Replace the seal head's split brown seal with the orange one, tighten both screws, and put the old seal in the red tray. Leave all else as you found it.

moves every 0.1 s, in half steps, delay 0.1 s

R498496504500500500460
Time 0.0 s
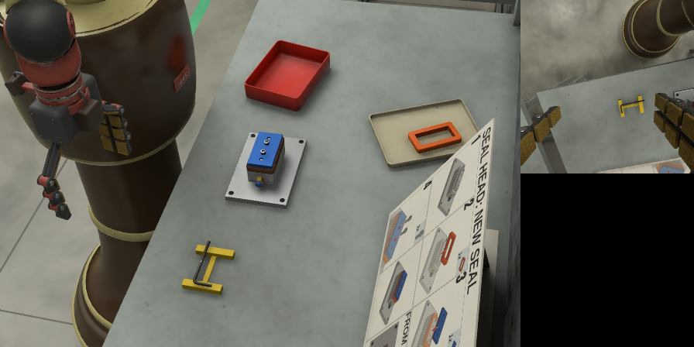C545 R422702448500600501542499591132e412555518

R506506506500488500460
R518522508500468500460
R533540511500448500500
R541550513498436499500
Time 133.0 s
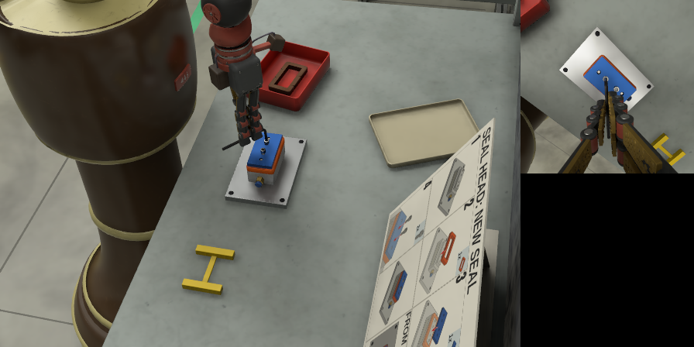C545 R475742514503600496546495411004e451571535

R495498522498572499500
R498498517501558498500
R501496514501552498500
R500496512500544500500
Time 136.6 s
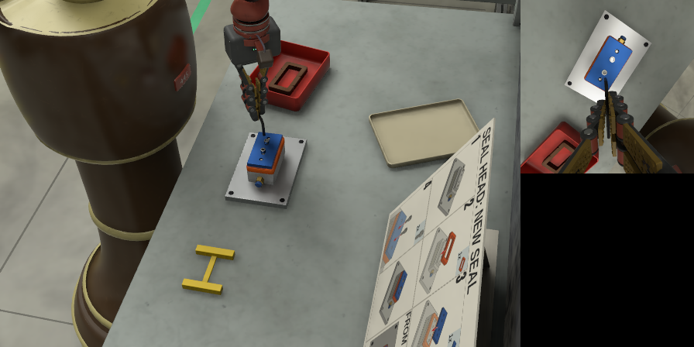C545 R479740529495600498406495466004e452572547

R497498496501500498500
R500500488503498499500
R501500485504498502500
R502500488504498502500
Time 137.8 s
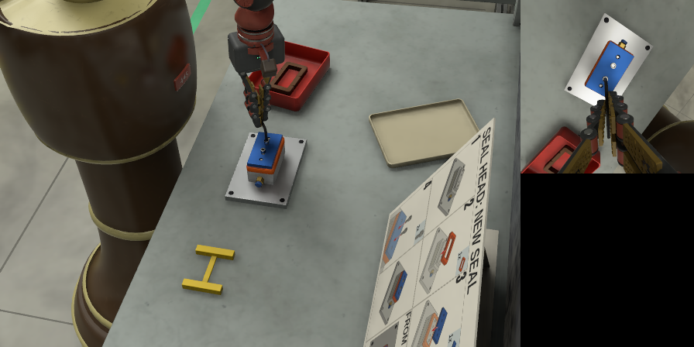C545 R480742527494600500405495468004e454574544

R530496503500598500500
R534496496500616500500
R532496488499618497500
R527496480499618497500
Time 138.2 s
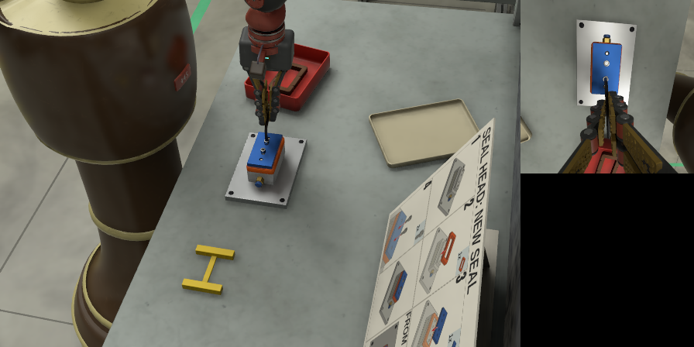C545 R486742527494600503404494526004e456575543

R522496476499616497500
R516496470499616497500
R509496466500618500500
R501496464500618500500
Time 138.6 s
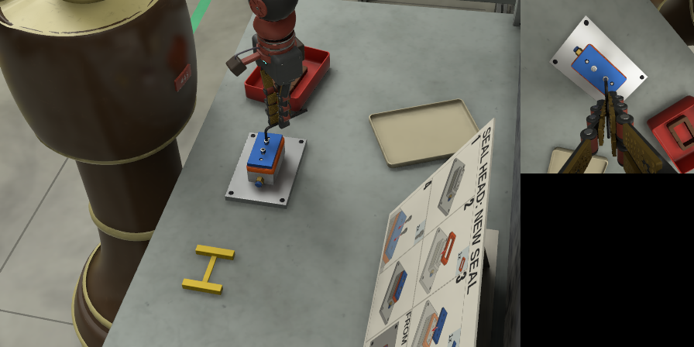C545 R492742522499600506459495591004e457576540

R492496464500616500500
R484496466500616500500
R478496470500616500500
R472498476499616502500
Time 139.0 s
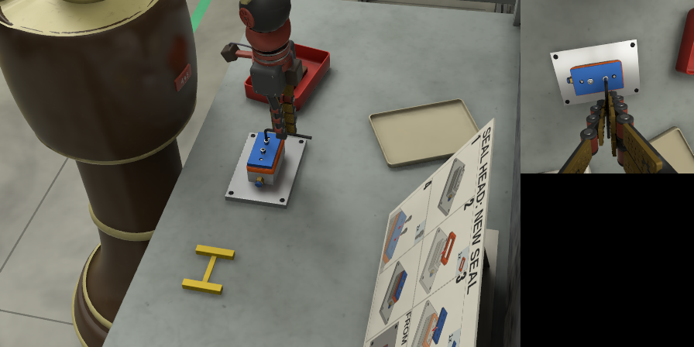C545 R491742514504600505545494589004e455575535

R468498480501616503500
R466498488502612501500
R464498494502608501500
R470498502502594501500
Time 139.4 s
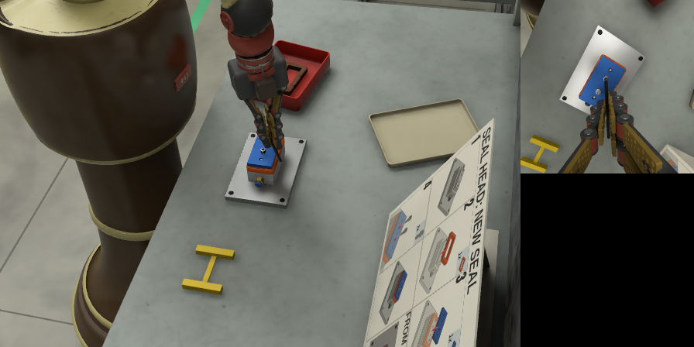C545 R485742509506600500597494522004e454573531

R475498504501580503500
R477498508499572502500
R479498509500570500500
R482498513501568498500
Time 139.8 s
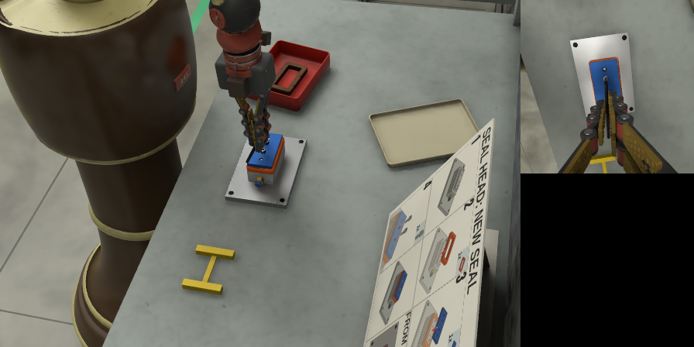C545 R479742510504600496591495460004e456571529

R483496514500566500500
R484496516502568501500
R484496521502578501500
R486496526500590500500
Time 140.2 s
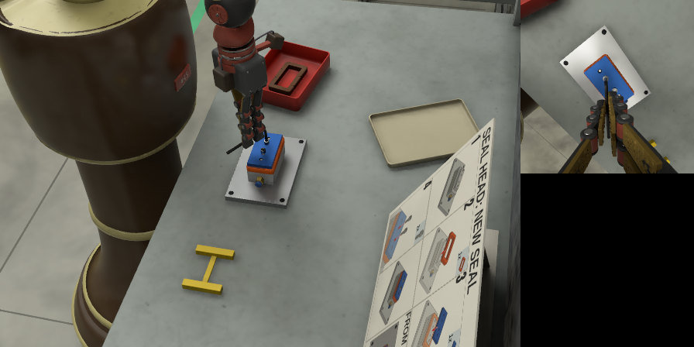C545 R476742513502600495560495420004e452572534

R489496524500580500500
R495496518501552498500
R497498510501532498500
R499498506500526500500
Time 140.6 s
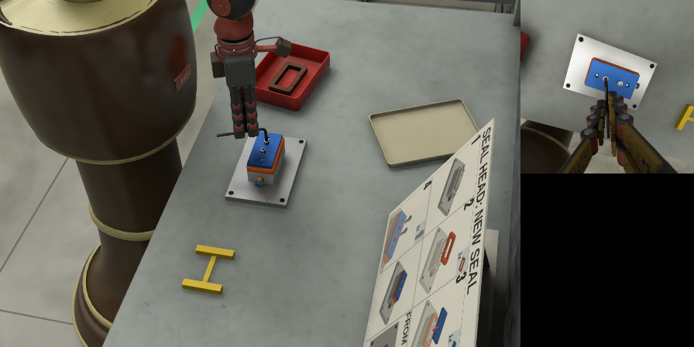C545 R474742518499600494510495401004e448573541

R499498506500526500500
R499498506500526500500
R499498506500524500500
R499498506500524500500
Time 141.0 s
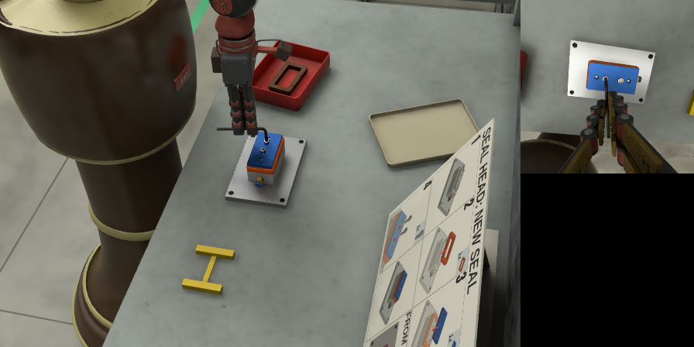C545 R474742519498600495493495400004e447573542

R499496506500524500500
R498496504500516500500
R497488489500472500500
R496478475498424499500
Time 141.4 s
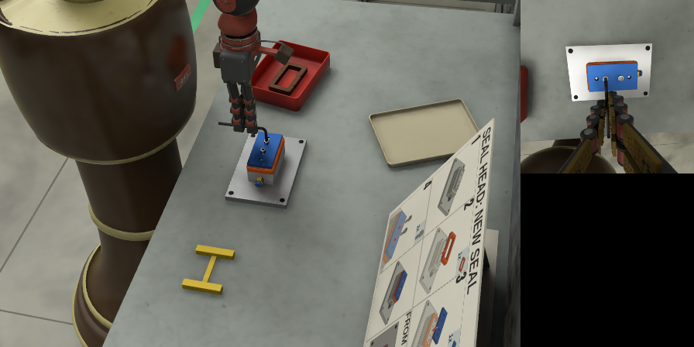C545 R475742521497600496475495403004e447574544

R498478470499404497500
R502490471500404500500
R509498471499404502500
R514498474499404502500
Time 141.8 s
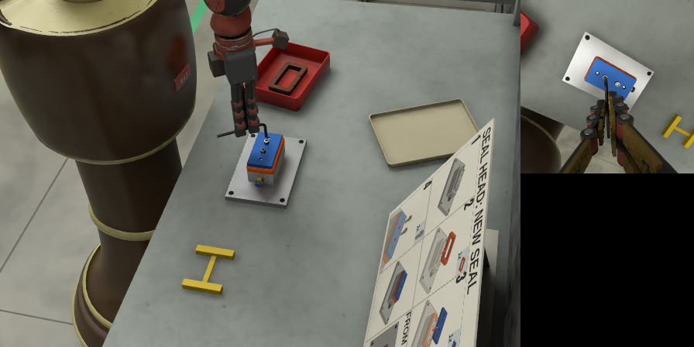C545 R475738515501600495537495407004e447570539

R517496477500406500500
R519498483500406500500
R524498486498402499500
R528496490498398499500
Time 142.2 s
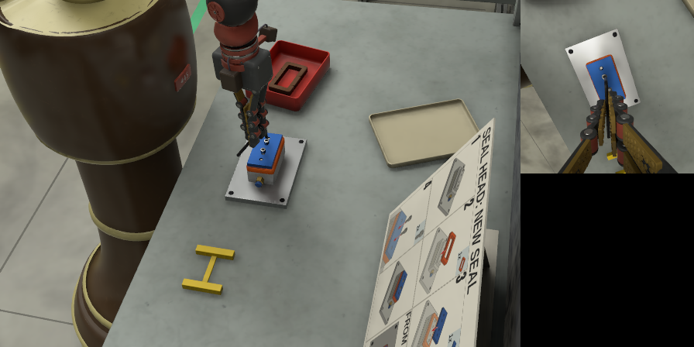C545 R479739510504600497589495455004e451570533

R533494498500394500500
R537496504500390500500
R536498513500384500500
R534498521498382499500
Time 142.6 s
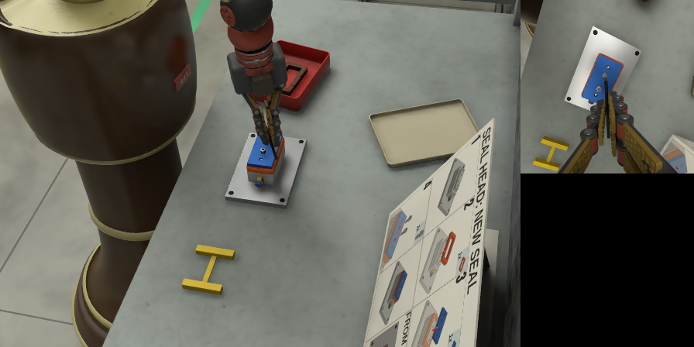C545 R486739509505600501595495532004e452572533

R528496529498382499500
R522496535500382500500
R513498539500382500500
R506500542501382498500
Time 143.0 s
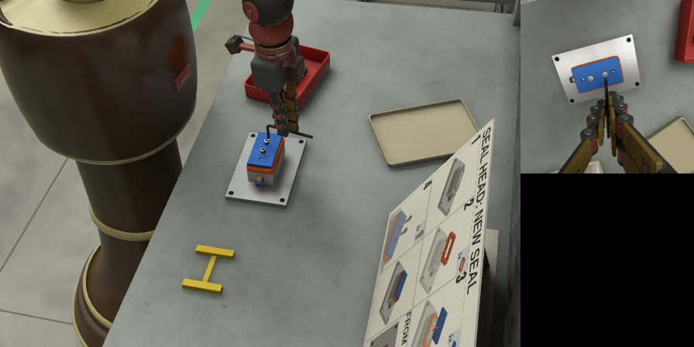C545 R493739515503600504534495594004e455574537

R494498545500382500500
R483498543500382500500
R476498539500382500500
R468500533500382500500
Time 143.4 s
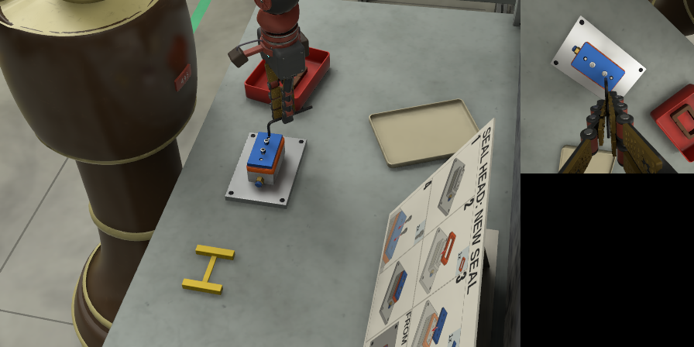C545 R493739524498600505448495585004e456574542

R460500524500382500500
R453500515500382500500
R452498504500382500500
R458498498499398502500
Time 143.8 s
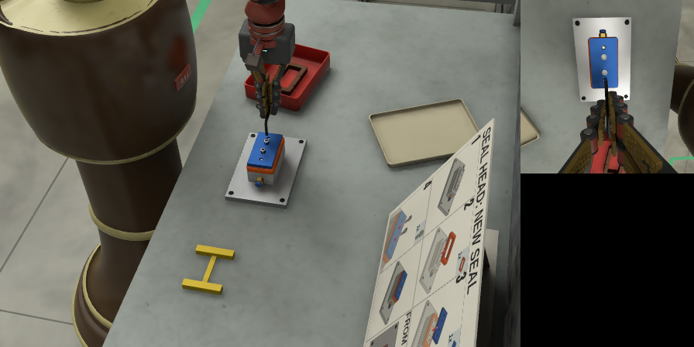C545 R485740530496600502401495513004e453573546

R474498497499442502500
hold
R498498499500498500500
hold
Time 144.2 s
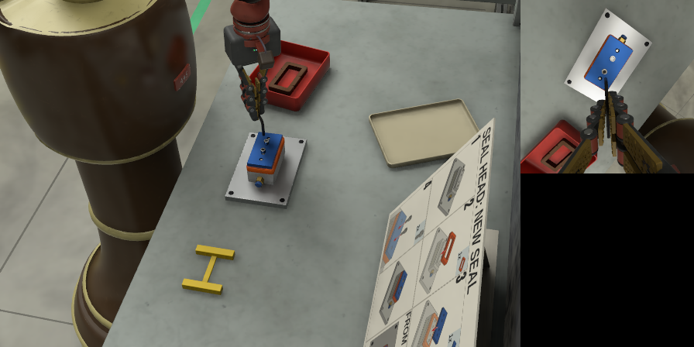C545 R479740529495600499406495465004e452572547

hold
R499498493500498500500
R501500485503496499500
R501500485
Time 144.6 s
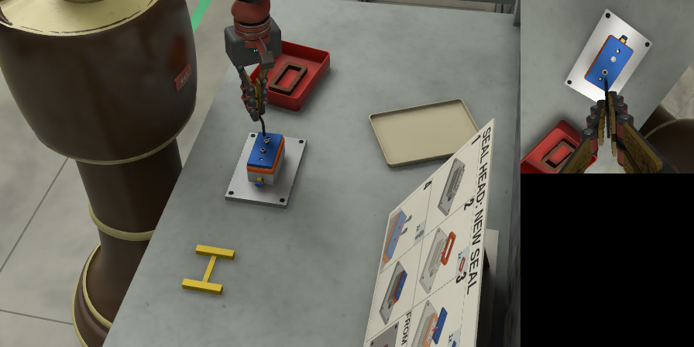C545 R479740529495600499407495464004e452572546

R500502491
R499502497
R498502499
R500504500500502500500
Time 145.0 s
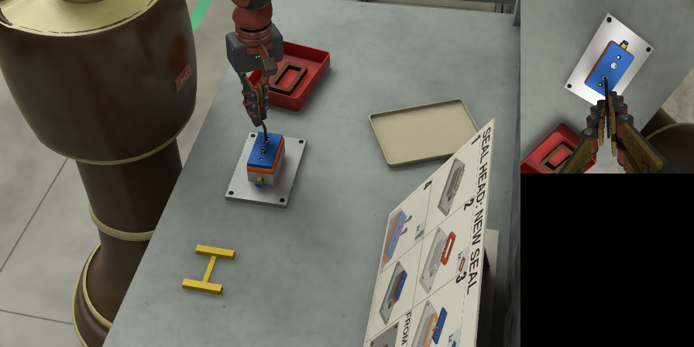C545 R480741527495600501407496463004e453573544

R499504502500506500500
R500504500500506500500
R497500501
hold
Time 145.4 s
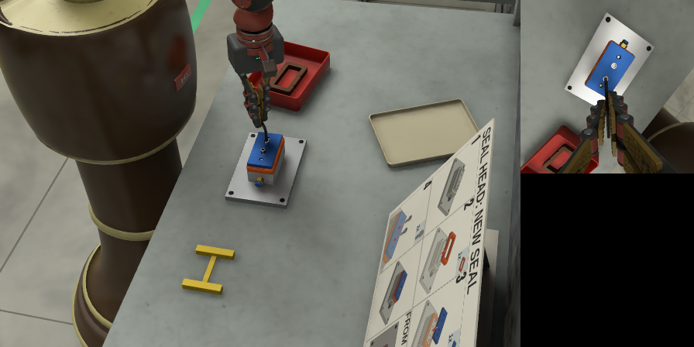C545 R480742527495600500406496466004e454574544

hold
R512498502501550498500
R529496502501600498500
R534496496500616500500
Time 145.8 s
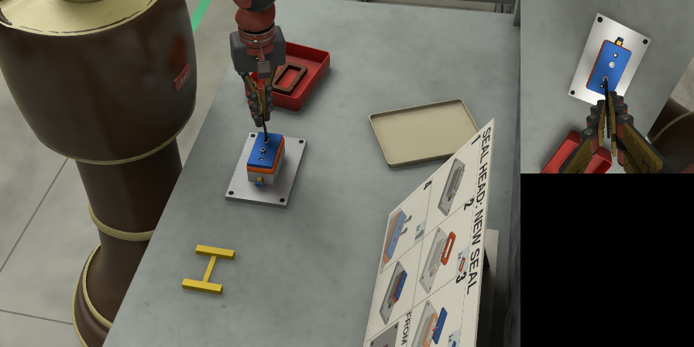C545 R482742527496600502400496491004e454574544

R534496489500618500500
R528496481499618497500
R523496474499616497500
R516496470499616497500
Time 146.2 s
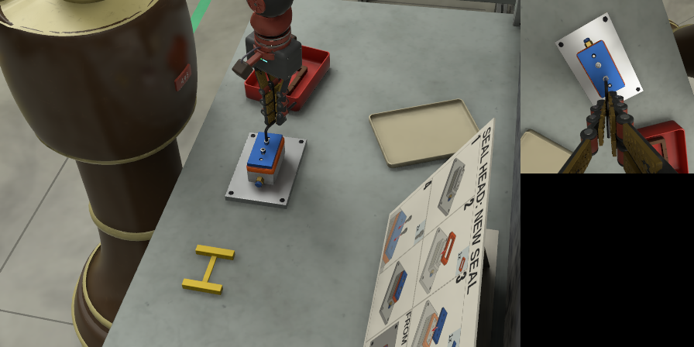C545 R490742524498600505430495572004e457575542

R509496466500618500500
R501496464500618500500
R493496462500616500500
R484496466500616500500
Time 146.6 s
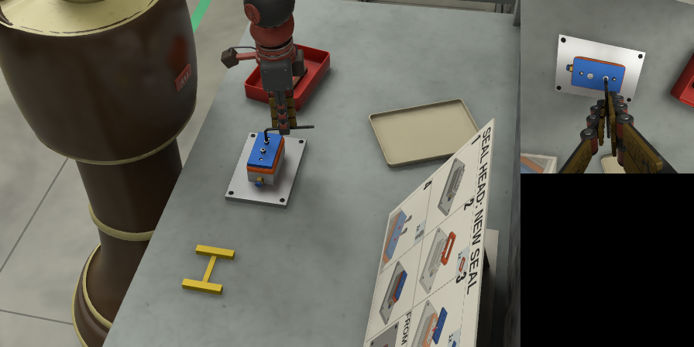C545 R492742517503600505512495599004e457576537

R478496470500616500500
R472496476499616502500
R468496480501616503500
R467498489502608501500
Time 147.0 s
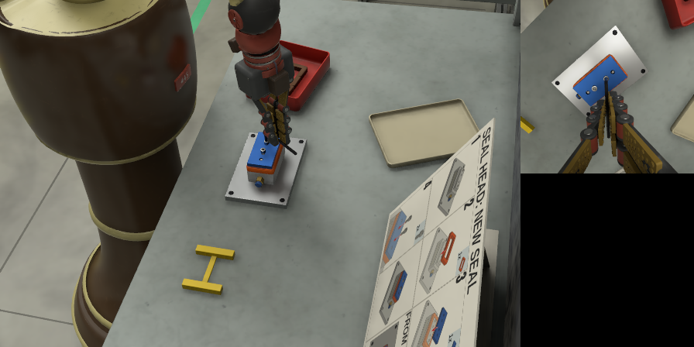C545 R488742511505600500584495553004e455574533

R467498493502600501500
R468498501502596501500
R472498505502590501500
R475496509501588503500
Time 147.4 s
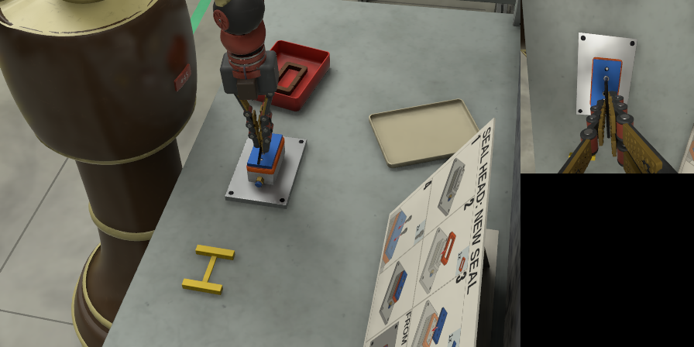C545 R481742510504600497598495480004e454572531

R474496513501590503500
R476498519500592500500
R479498522501596498500
R483496527501600498500
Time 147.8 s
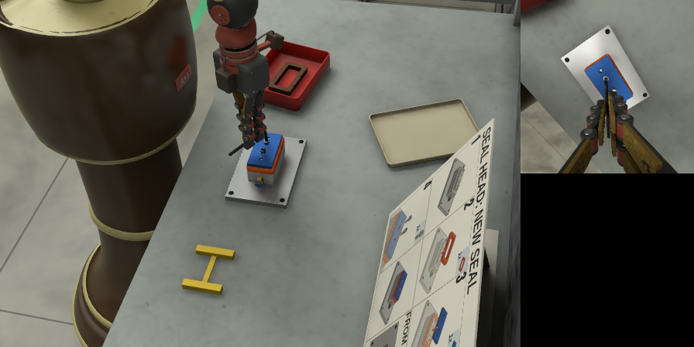C545 R476742513501600495564496423004e452572534

R488496530502604501500
R494496531502608501500
R498496529501596498500
R499486506501520498500
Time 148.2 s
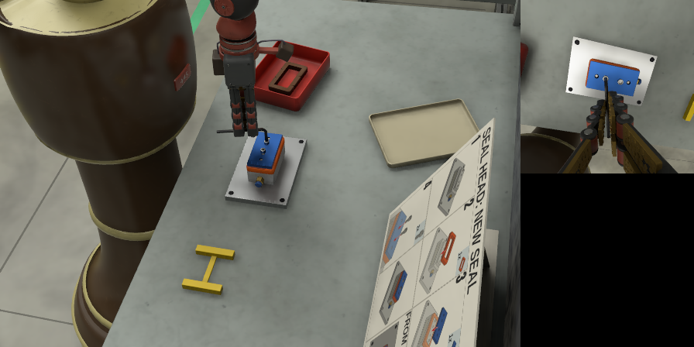C545 R474742519497600496491496400004e448573541

R497476480500438500500
R499480468500402500500
R505492466500396500500
R509498471500398500500
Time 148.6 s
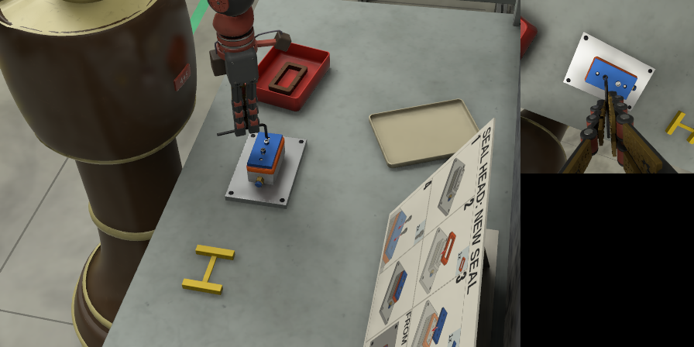C545 R475739515500600495533496406004e447571540

R515498476499402502500
R519496478497404501500
R522496485498404499500
R525498488500402500500
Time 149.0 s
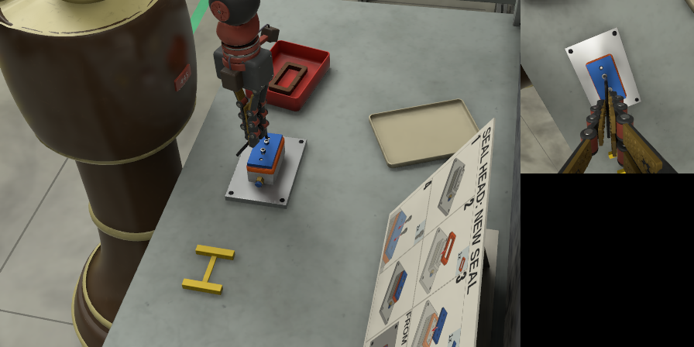C545 R479739510503600496588496453004e450570535

R529498493500400500500
R533496498500396500500
R533496507500390500500
R534498517500386500500
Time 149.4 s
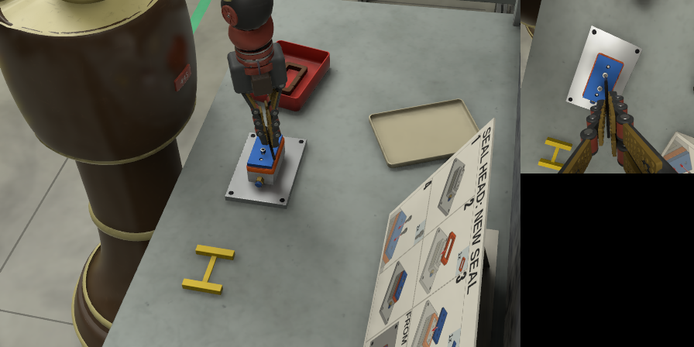C545 R486739509504600499596496528004e453571533

R533496523498382499500
R527496531500382500500
R521498537500382500500
R512498541500382500500
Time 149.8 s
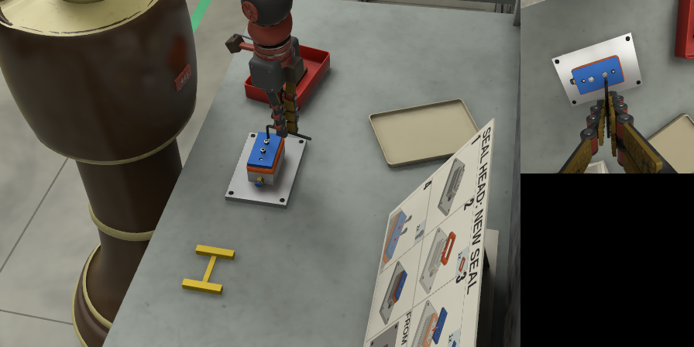C545 R493739514503600503539496592004e456573536

R502498542501382498500
R492498544501382498500
R481500542500382500500
R473498537500382500500
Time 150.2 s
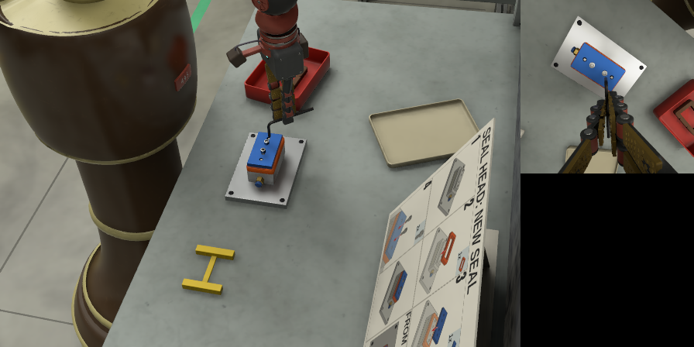C545 R493739524500600504452496588004e457574541

R465500531500382500500
R459498521500382500500
R452500513499382502500
R452498501500382500500
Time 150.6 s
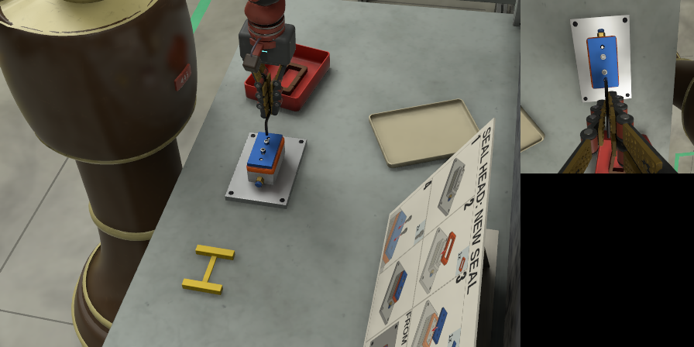C545 R485739530496600503402496518004e455573545

R459498496499404502500
R480498496499452502500
R494498499
R500498500500498500500
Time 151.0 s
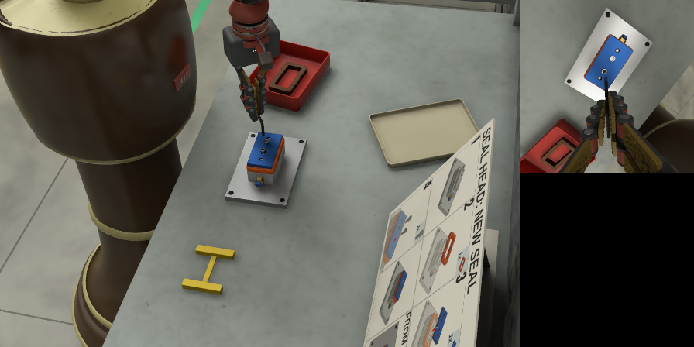C545 R479740529495600500407496464004e452571546

hold
hold
R498498492501498498500
R500502484502496496500
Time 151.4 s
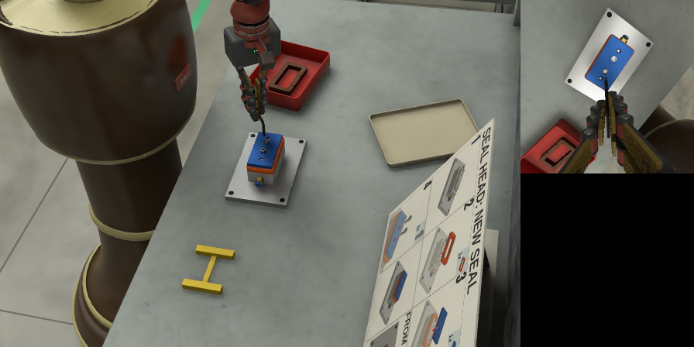C545 R479740529495600500407496463004e452571546

R501502485504496497500
R500502491
R499502497500498500500
R497504501
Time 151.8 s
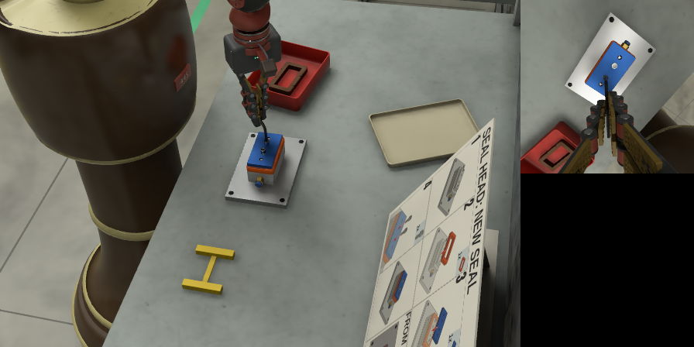C545 R480741526496600502408498461004e453572543

R499504502498504499500
R499504502500508500500
R499502502500506500500
hold
